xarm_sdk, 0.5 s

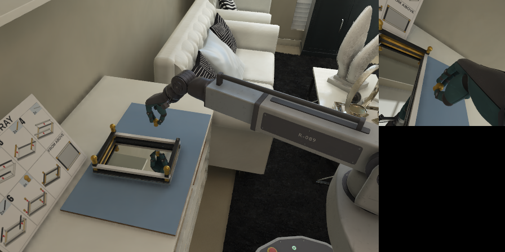R 746 -163 115, 2 -1 -100, 96 -26 2, 15, tips 15 32 122, 24 62 123, 6 62 123, -8 29 69, -17 31 61. Base. Camera 365 696 839, 22 -75 -63, -96 -29 2
arm.set_servo_cartesian([746.2, -163.2, 114.6, 178.7, 0.0, 74.8])
arm.set_gripper_position(134)
arm.move_thumb(15.2, 32.3, 122.2)
arm.move_index(23.7, 62.2, 122.6)
arm.move_middle(6.0, 61.7, 122.6)
arm.move_ring(-7.6, 29.2, 68.8)
arm.move_little(-16.9, 31.0, 61.4)
base.move(0.0, 0.0, 0.0)

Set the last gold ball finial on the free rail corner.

arm.set_servo_cartesian([657.7, -142.7, 111.6, 177.8, 0.0, 74.7])
arm.set_gripper_position(3)
arm.move_thumb(15.2, 40.6, 120.1)
arm.move_index(23.3, 58.0, 121.8)
arm.move_middle(5.9, 57.1, 121.0)
arm.move_ring(-8.7, 29.2, 64.9)
arm.move_little(-16.1, 31.1, 60.8)
base.move(-0.1, 0.0, 0.0)
